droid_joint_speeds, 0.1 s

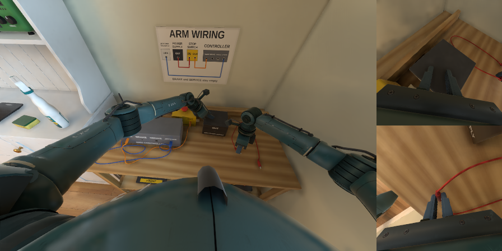R joints 54 33 -71 81 65 -91 -25, 467 -198 56, -14 -4 -99, 92 -37 -12, 12. L joints 67 4 -86 38 -74 36 -47, 651 -46 106, 33 -62 -71, -88 -47 0, 30. Torso joints 485. Base. Camera 106 11 611, 66 9 -75, 13 -99 0

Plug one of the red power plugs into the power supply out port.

[0.02, 0.02, -0.08, 0.20, -0.18, 0.20, -0.46, 1.00, 0.00, 0.00, 0.00, 0.00, 0.00, 0.00, 0.00, 0.73, 0.000, 0.000, 0.000, 0.00]
